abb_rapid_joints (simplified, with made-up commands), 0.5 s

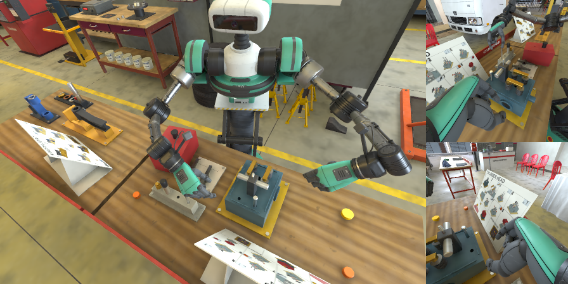R joints 64 33 -45 80 85 -65 17, 588 -59 1020, -25 54 -80, 90 43 0, 29, tips 15 16 124, 15 77 125, 6 43 74, -10 40 66, -22 39 59. L joints 66 46 -37 65 107 -103 -30, 505 274 1040, -47 -27 -84, -51 86 1, 12, tips 15 -28 124, 15 -66 126, 6 -43 74, -10 -40 66, -22 -39 60. Torso joints 276. Base. Camera 938 73 1647, -66 -19 -73, -17 98 -10
T_ROB_R: MoveAbsJ [63.6,33.1,-45.3,80.4,84.9,-65.4,17.1], v10, fine, tool0;
T_ROB_R: g_MoveTo 29.1;
T_ROB_R: Set_thumb [14.7,16.3,124.1];
T_ROB_R: Set_index [15.3,77.4,125.5];
T_ROB_R: Set_middle [6.0,43.2,74.0];
T_ROB_R: Set_ring [-9.8,40.0,65.7];
T_ROB_R: Set_little [-21.7,39.0,59.2];
T_ROB_L: MoveAbsJ [66.4,46.5,-37.1,64.7,107.2,-102.7,-30.4], v10, fine, tool0;
T_ROB_L: g_MoveTo 12.1;
T_ROB_L: Set_thumb [15.1,-27.8,124.0];
T_ROB_L: Set_index [14.9,-66.4,125.5];
T_ROB_L: Set_middle [6.1,-43.3,73.7];
T_ROB_L: Set_ring [-10.0,-40.2,66.2];
T_ROB_L: Set_little [-21.6,-38.8,59.9];
Set_torso [275.7];
Set_base [0.0,0.0,0.0];

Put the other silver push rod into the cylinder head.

T_ROB_R: MoveAbsJ [61.4,41.5,-37.8,75.3,93.8,-72.5,4.4], v300, fine, tool0;
T_ROB_R: g_MoveTo 29.2;
T_ROB_R: Set_thumb [14.8,16.3,124.9];
T_ROB_R: Set_index [15.2,76.9,125.4];
T_ROB_R: Set_middle [6.0,42.9,73.4];
T_ROB_R: Set_ring [-9.8,39.9,65.7];
T_ROB_R: Set_little [-21.2,39.7,58.5];
T_ROB_L: MoveAbsJ [66.5,46.4,-37.2,64.7,107.1,-102.7,-30.4], v10, fine, tool0;
T_ROB_L: g_MoveTo 11.7;
T_ROB_L: Set_thumb [15.2,-27.5,124.1];
T_ROB_L: Set_index [14.6,-66.2,125.5];
T_ROB_L: Set_middle [6.0,-43.4,74.0];
T_ROB_L: Set_ring [-10.1,-40.3,65.6];
T_ROB_L: Set_little [-21.3,-38.8,60.0];
Set_base [0.0,0.1,0.0];
